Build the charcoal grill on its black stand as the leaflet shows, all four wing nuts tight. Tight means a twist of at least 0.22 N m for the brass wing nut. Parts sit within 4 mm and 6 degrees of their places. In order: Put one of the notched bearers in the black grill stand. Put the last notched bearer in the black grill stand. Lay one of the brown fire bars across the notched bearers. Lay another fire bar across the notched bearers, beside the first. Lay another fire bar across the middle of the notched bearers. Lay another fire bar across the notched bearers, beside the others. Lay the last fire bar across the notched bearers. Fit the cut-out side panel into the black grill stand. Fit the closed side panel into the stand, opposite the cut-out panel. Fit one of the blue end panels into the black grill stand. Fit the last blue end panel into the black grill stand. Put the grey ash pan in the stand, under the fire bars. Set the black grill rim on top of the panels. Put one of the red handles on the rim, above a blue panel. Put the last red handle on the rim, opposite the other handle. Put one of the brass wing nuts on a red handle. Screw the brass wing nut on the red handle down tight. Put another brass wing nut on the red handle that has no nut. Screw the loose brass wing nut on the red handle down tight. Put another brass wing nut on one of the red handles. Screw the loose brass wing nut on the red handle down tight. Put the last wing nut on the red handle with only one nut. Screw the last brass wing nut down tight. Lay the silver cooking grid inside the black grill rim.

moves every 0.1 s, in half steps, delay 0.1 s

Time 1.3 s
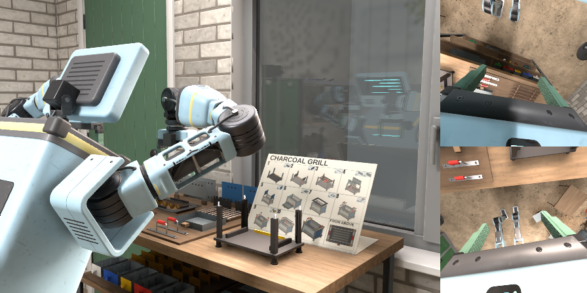C506 R467556567500600499582500442110e510517506 L392543598501600499418501558110e326513632

hold
R500502500 L500502500
Re502496500 Le498496502
Re502490498 Le496490502
Re502484496 L500502500e496484502
R500504500e502482496 Le494484502
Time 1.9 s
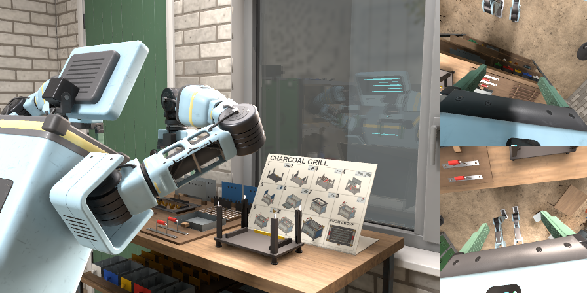C506 R467555567500600499582500442110e510516506 L392543598501600499418501558110e326512632

Re502478496 Le494478502
R502504502e502476496 Le494476502
Re500472496 Le492474500
Re498472496 Le492474500
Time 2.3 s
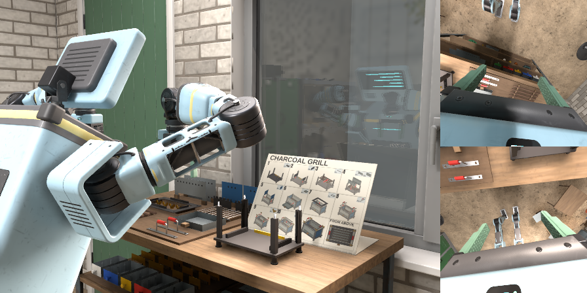C506 R467556567500600499582500443110e510511505 L392544598501600500418501558110e324507632

R500500500e498474496 Le492474498
R500498500e498474496 Le492474498
Re498478496 L500500500e494480498
R500498500 L500496500e494484498
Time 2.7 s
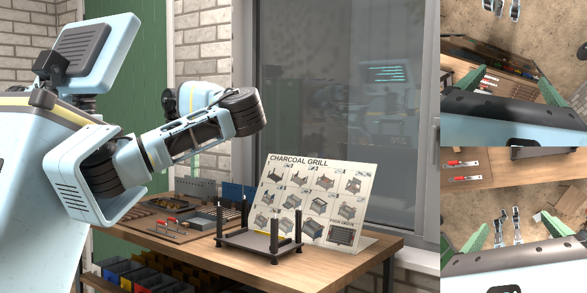C506 R467556567500600499582500443110e510506504 L392544598500600499418501558110e323502632

R500500500 Le496490498
hold
R500498500
hold
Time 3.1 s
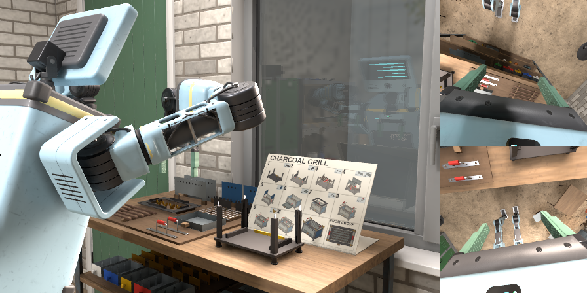C506 R467556567500600499582500443110e510503503 L392544598501600499418501558110e322499631

hold
hold
R513494479 L499510516500508500460
R528488455 L500526534500518500460
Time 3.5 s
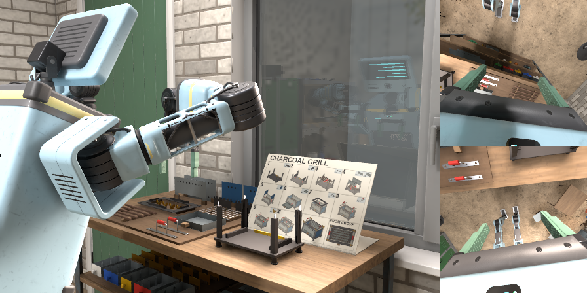C506 R467556566500600499582500443110e510503503 L392544598501600499419501558110e322499631

R539484438 L502538550500526500460
R544482430 L501544562500530500460
R546482428e510510410 L501548568500532500460
R546484428 L501550568500532500460
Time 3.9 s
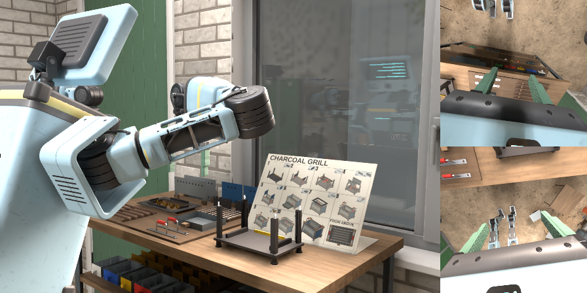C506 R475552553500600500582500443110e513506489 L392552610500600499432501573058e319507634

R546484428500500498500 L501550568502532500500
R546482428 L501550566502534500500
R546482428 L501550566500534500500
R544484430 L501546562500530500500e492524504
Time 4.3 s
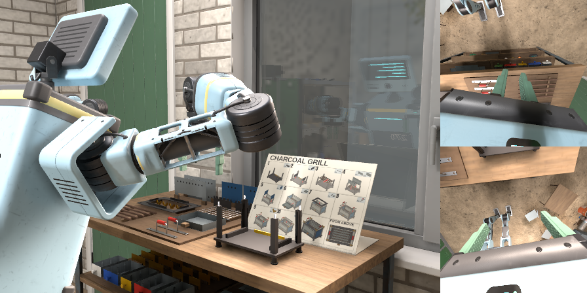C506 R485548537500600500582500443110e514510470 L392563625500600499452501588026e316516636

R537486442e489524439 L502536550502524500500e498512500
R528488455 L502524534502516500500
R515492477 L501510518502508500500
hold
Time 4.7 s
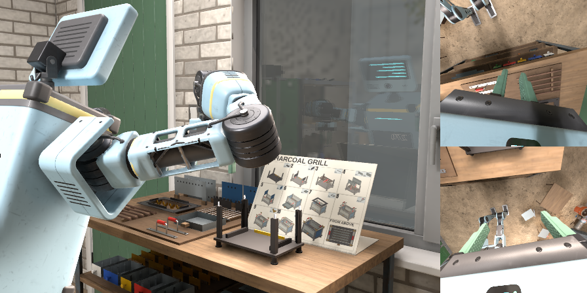C506 R492546526500600500582500443110e512516457 L393571634500600499466501594026e315519636

hold
hold
hold
hold
B503498495
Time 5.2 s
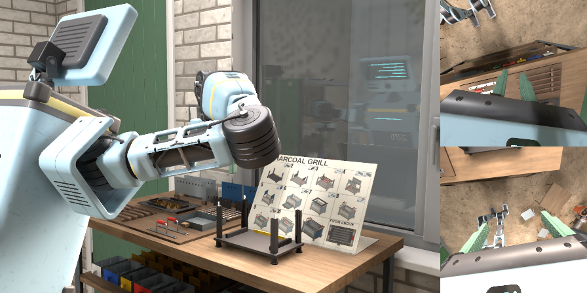C506 R493546526500600500582500443110e512516456 L392571635500600500466500594026e315520636

B512492481
B525484463
B535477449
B539473442
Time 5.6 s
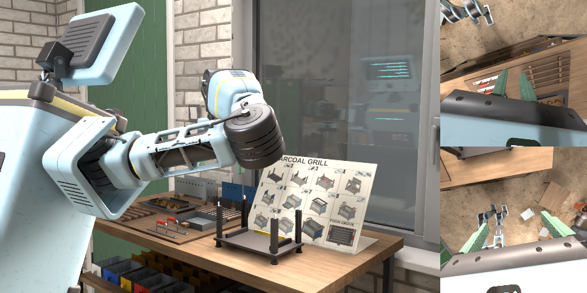C506 R500545520501600500577499437110e515516451 L409570636500600500474500596026e328520642

B537474444
B530479454
B519487470
B508495486
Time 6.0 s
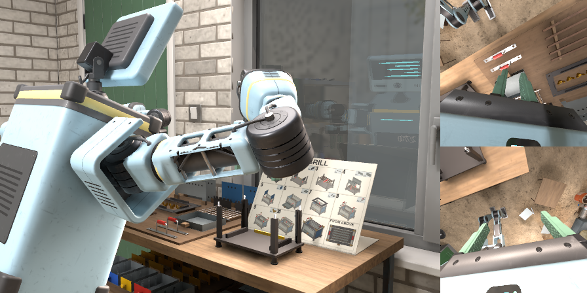C506 R520546506500600500567500426110e522516435 L447571635499600500489500599026e368520653

B510497486
B521493471
B534487453
B543484443
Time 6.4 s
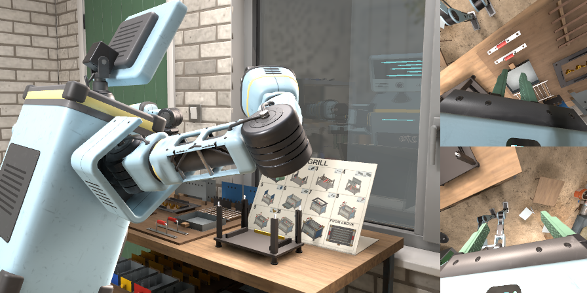C506 R523545500501600500561499421110e523516430 L459570634501600500496500600026e383520657

B544484442
B538486450
B527490464
B513495482
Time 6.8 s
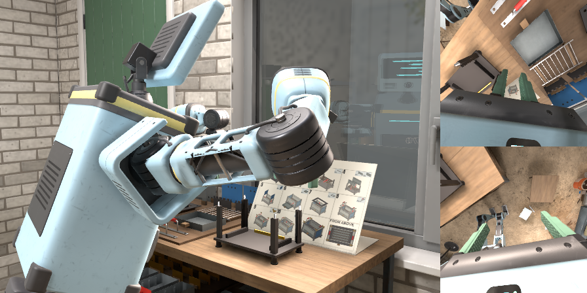C506 R539546487500600500548500412110e525516417 L497571629499600500512500599026e425520664

hold
hold
hold
hold
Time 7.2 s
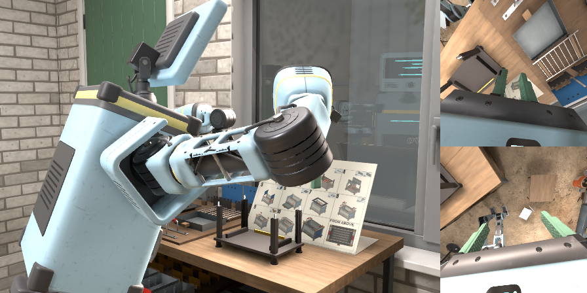C506 R539546485500600500546500411110e525516414 L500571628500600500513500599026e433520665

hold
hold
hold
L507510522500506500500
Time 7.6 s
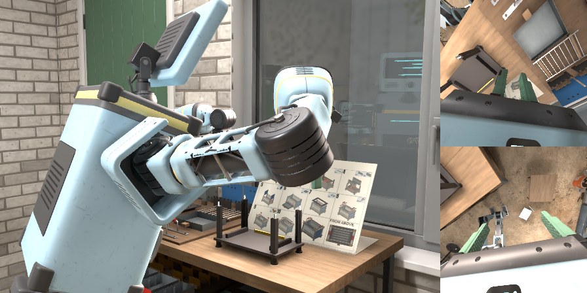C506 R539546485500600500546500411110e525516414 L500571628500600500513500599026e432520665

L516520549500514500500
L523532571500520500500
L528536585500526500500
L530538590500528500500
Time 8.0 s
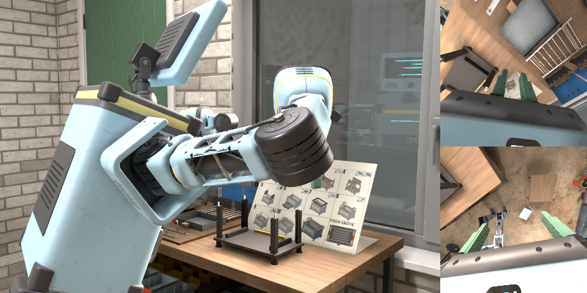C506 R540546485500600500546500411110e525516414 L504576639500600500525500597026e431522665

L530538592500526500500
L530540592500526500500e510516498
L530538592502528498500e520510495
L530538592502528498500
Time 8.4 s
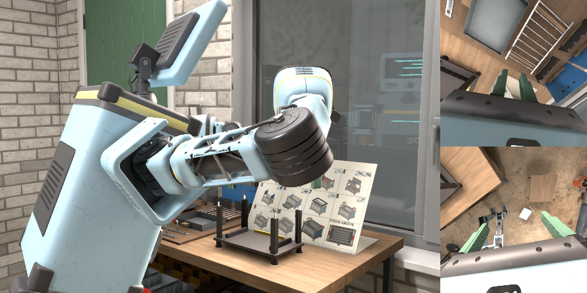C506 R539546485500600500546500411110e525516414 L510584659499600499544501590026e433527665

L532536592502526498500
L530540590502526500500
L530534586502526500500
L525528569502520500500
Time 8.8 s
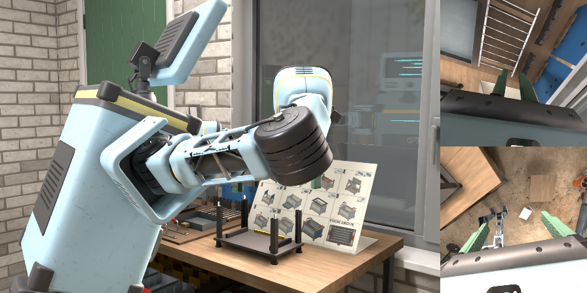C506 R539546485500600500546499411110e525516414 L517592679500600500561501580026e440531663

L518520549502514498500
L509508524
L504502508
hold
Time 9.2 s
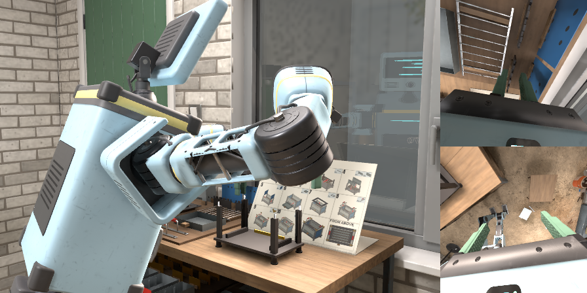C506 R539546485500600500546499411110e525516414 L519596688500600500567500574026e447534660

L502500498500500500500
hold
L502500498
L515508487
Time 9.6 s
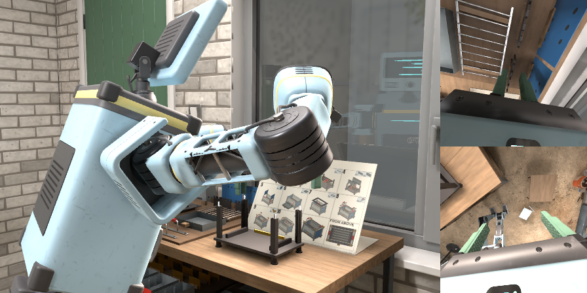C506 R539546485500600500546500411110e525516414 L520596687500600500567500574026e448534660

L525520473500502500500
L523536475
L515546485
L506546494
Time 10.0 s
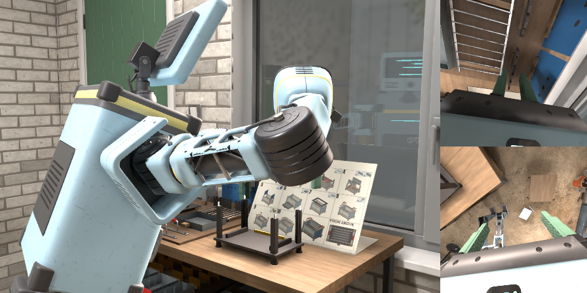C506 R540546485500600500546500411110e525516414 L524602683500600500568500573026e451536658

L502538498e508512496
L500522500
L500506500
hold
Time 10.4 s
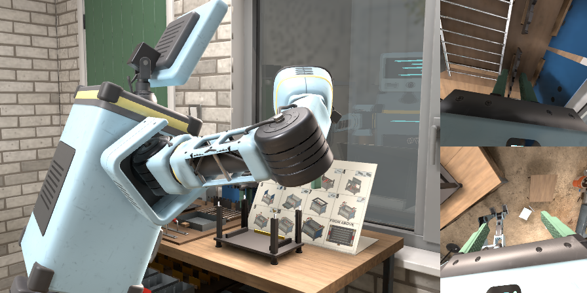C506 R539546485500600500546500411110e525516414 L524609682500600500568500573026e453539657

hold
L500500500500500500474
hold
hold
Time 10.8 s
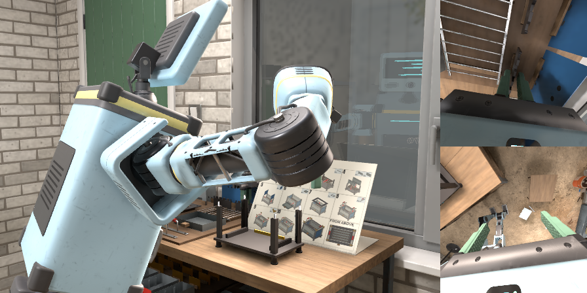C506 R539546485500600500546500411110e525516414 L524609683500600500568500573009e453539657

hold
L500496502
L500472502
L500442498500500500500
L497416484500504500500
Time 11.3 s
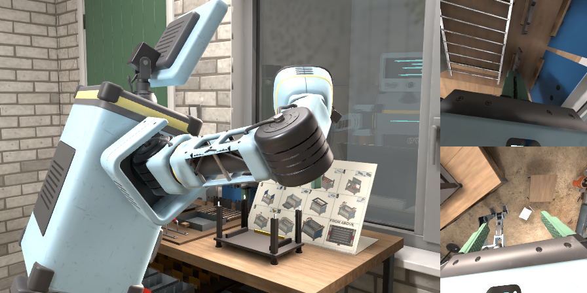C506 R540546485500600500546499411110e525516414 L524607683500600500568500573004e452538657

L492404468500512500500
L486400455500516500500e471450517
L485404447500520502500e473450511
L485412437498524502500e476458507
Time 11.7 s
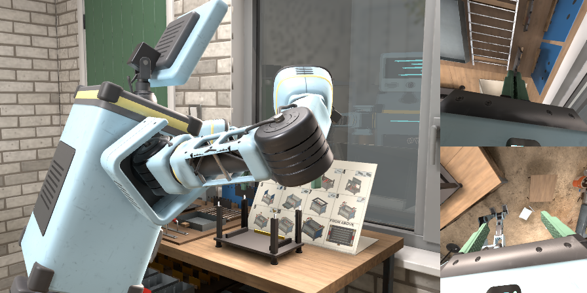C506 R539546485500600500546500411110e525516414 L523587677500600500573499568004e447529660

L485418429498528502500e480460503
L488444419500532502500
L492470410500536502500
L499492406498538502500
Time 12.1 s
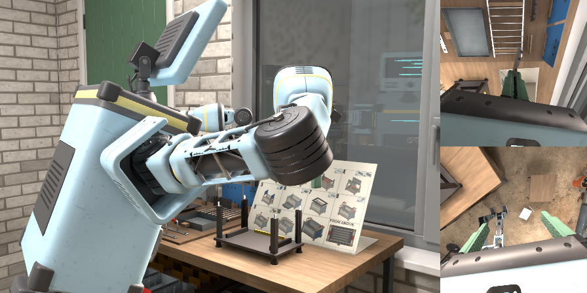C506 R539546485500600500546499411110e525516414 L520570662500600501585500552004e443521661

L507494406498538500500
L515498407500538500500e529490485
L521498409500538500500
L526498411500536500500
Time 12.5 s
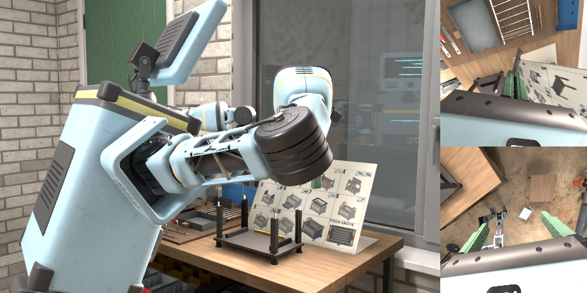C506 R539546485500600500546499411110e525516414 L521569642500600501597500526004e446520660

L530498411500536500500
L532500411500538502500
L534498412500538500500e554492461
L534498414500538500500e552494459
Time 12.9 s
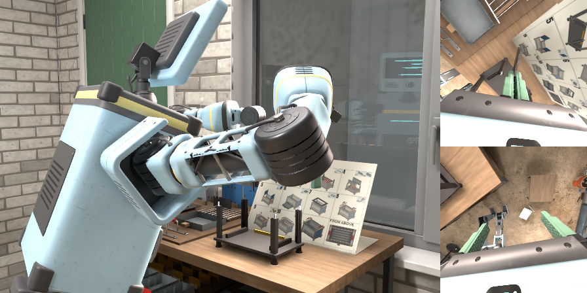C506 R539546485500600500546499411110e525516414 L527569623500600501600500498004e457520653

L532496413500538500500e552494455
L532498411500536500500e553498451
L532496413500536498500e553498447
L530500413500538500500e549498444
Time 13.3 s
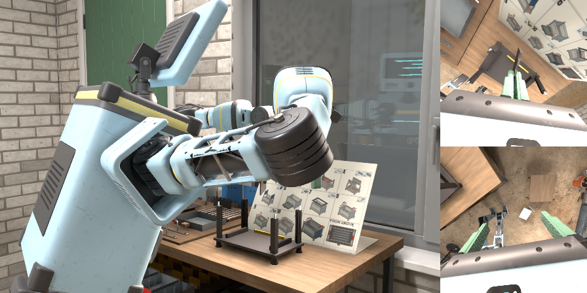C506 R539546485500600500546499411110e525516414 L535568603500600501595500470004e469518643

L530500413500538500500e547498440
L528498411500536500500e543498438
L524506413500536500500e539506440
L517532433500528498500e530518455
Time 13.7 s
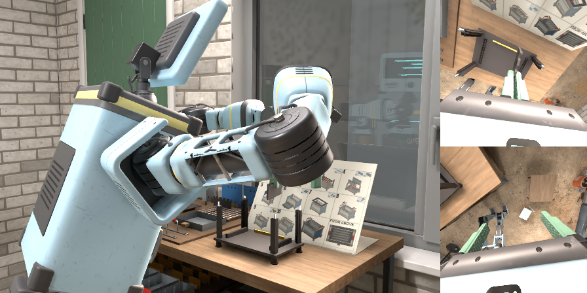C506 R540546485500600500546499411110e525516414 L541568584500600501583501445004e479518630

L512560459500518498500e519532475
L505572484498508500500e510536491
L502570496
L500566500
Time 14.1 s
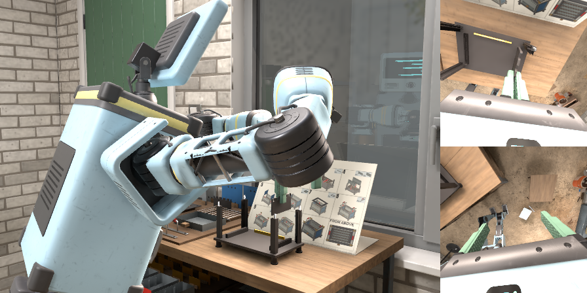C506 R539546485500600500546499411110e525516414 L544579574500600501574500433004e484524623

L498568500
L498558500
L500546500
L500526502
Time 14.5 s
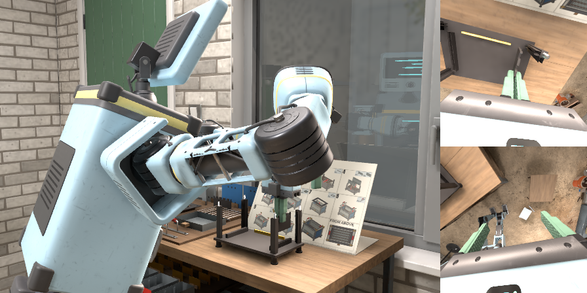C506 R539546485500600500546500411110e525516414 L544593574500600500574500433004e484532624

hold
L500500500
hold
L500500498
L501500486
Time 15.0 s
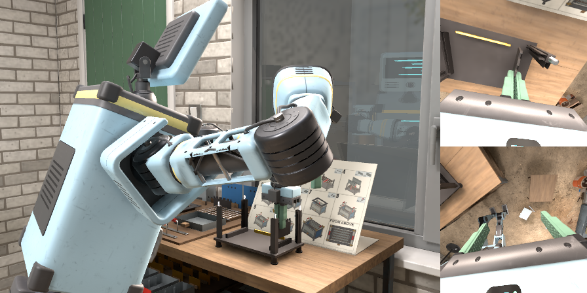C506 R539546485500600500546500411110e525516414 L544597574501600500574500433004e484534624

L499502476
L499504482e507496488
L500506494
L500506500498502500500
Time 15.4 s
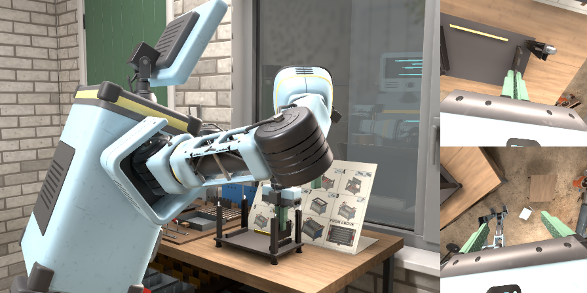C506 R539546485500600500546500411110e525516414 L544598571501600500574500433004e485534621

L498510500
L500516500
L500520500
L500520498
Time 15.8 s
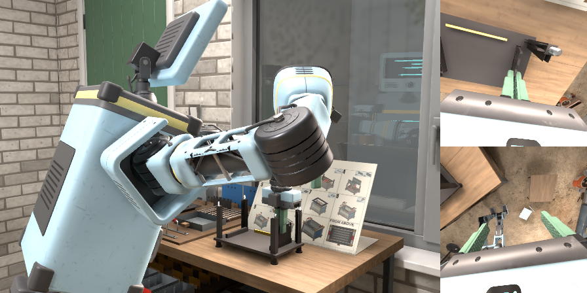C506 R539546485500600500546500411110e525516414 L544600571500600499574499433004e485535622

L502518500500500500500
L502510500
hold
hold
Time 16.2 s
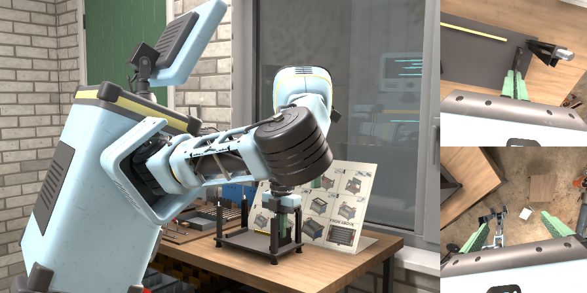C506 R539546485500600500546499411110e525516414 L543603571500600500574500433004e486537621

L500508500500500500522
hold
hold
hold
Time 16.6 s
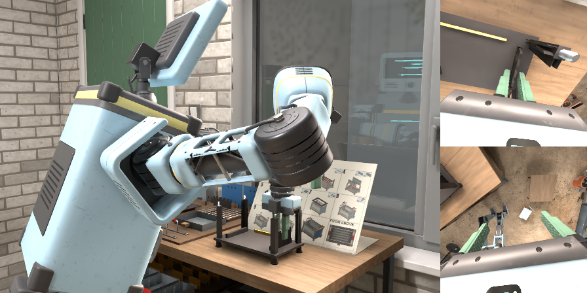C506 R540546485500600500546500411110e525516414 L543604570500600500574500433025e486537621

L500494500
L500472500
L502446500
L502428500e500456502
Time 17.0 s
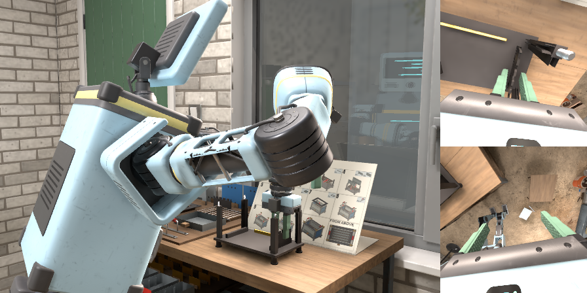C506 R539546485500600500546500411110e525516414 L543601570500600500574500433026e485536621

L498418500
L496412506500498500500
L489418519500492500500
L475448551500482502500
